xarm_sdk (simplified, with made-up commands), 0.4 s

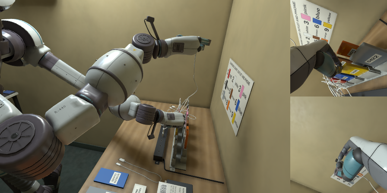R 902 -108 628, 71 71 -1, 71 -71 -1, 2, tips 24 42 133, 27 73 135, 9 55 79. L 871 -67 175, 34 58 -74, -94 16 -31, 0, tips 17 -46 153, 25 -66 155, 9 -56 79. Base. Camera 610 -799 718, 10 89 -44, 99 -10 2
right.set_servo_cartesian([901.5, -108.3, 628.1, -148.6, -89.1, 13.8])
right.set_gripper_position(13)
right.move_thumb(24.5, 42.0, 133.4)
right.move_index(26.8, 73.0, 135.2)
right.move_middle(8.8, 55.5, 78.7)
left.set_servo_cartesian([870.5, -66.6, 175.0, -157.5, 36.6, -86.0])
left.set_gripper_position(0)
left.move_thumb(17.1, -46.0, 152.5)
left.move_index(25.5, -66.1, 155.5)
left.move_middle(8.9, -55.6, 78.9)
base.move(0.0, 0.0, 0.0)

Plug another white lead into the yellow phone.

right.set_servo_cartesian([902.9, -107.9, 627.8, -149.5, -89.1, 14.7])
right.set_gripper_position(0)
right.move_thumb(25.5, 49.9, 129.6)
right.move_index(27.8, 65.1, 130.7)
right.move_middle(8.8, 55.6, 78.7)
left.set_servo_cartesian([869.3, -72.7, 177.0, -166.1, 38.3, -95.5])
left.move_thumb(17.3, -44.0, 152.7)
left.move_index(25.2, -67.9, 156.5)
left.move_middle(8.9, -55.7, 79.6)
base.move(0.0, 0.1, 0.0)
